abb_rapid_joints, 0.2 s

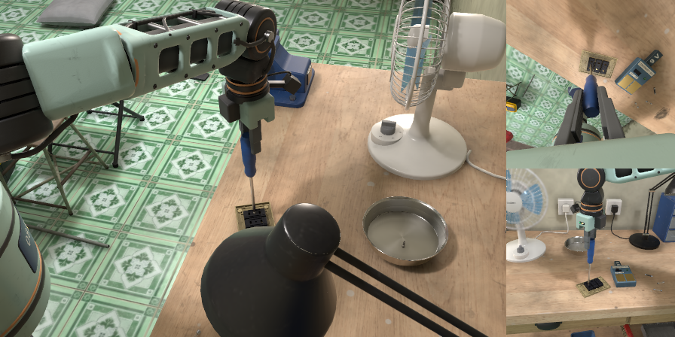R joints 63 64 74 97 -65 73 -156, 568 -183 180, 0 0 -100, 4 -100 0, 19. Torso joints 248. Camera 269 -782 775, 32 65 -69, 87 -49 -5
MoveAbsJ [63.3,63.7,74.4,97.3,-64.7,73.1,-155.6], vmax, fine, tool0;
g_MoveTo 18.7;
Set_torso [248.1];

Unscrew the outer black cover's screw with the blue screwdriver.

MoveAbsJ [63.4,62.9,74.0,97.7,-64.2,72.3,-151.8], vmax, fine, tool0;
g_MoveTo 0.0;
